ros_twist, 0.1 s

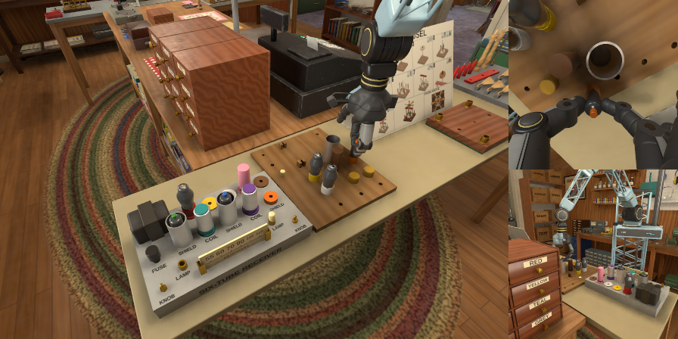R 529 -419 78, 0 0 -100, 50 -87 0, 17, tips 0 -21 175, 30 118 162, 0 19 177, -30 115 165. Camera 398 239 560, 44 -59 -68, -82 -58 -3

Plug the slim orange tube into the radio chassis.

twist: {linear: {x: 0.000, y: 0.000, z: 0.000}, angular: {x: 0.00, y: 0.00, z: 0.00}}
gripper: {position: 0.002}
thumb: {thumb_x: 0.000, thumb_y: 0.007, thumb_z: -0.010}
index: {index_x: 0.000, index_y: -0.024, index_z: 0.019}
middle: {middle_x: 0.000, middle_y: -0.016, middle_z: -0.017}
ring: {ring_x: 0.000, ring_y: -0.018, ring_z: 0.003}
